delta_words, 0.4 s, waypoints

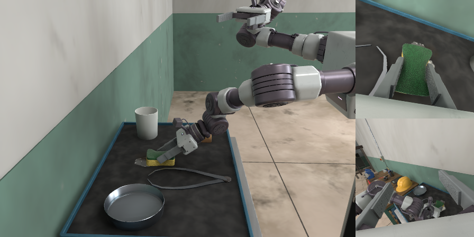R 181 87 1020, -67 7 -74, -74 -4 67, 104. L -68 521 909, -83 55 -4, -5 0 100, 47. Camera 541, 0 39 92, 100 1 0

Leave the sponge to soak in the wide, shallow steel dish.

R left 1 L left 3 down 6 away 9 tipright 1 close 2
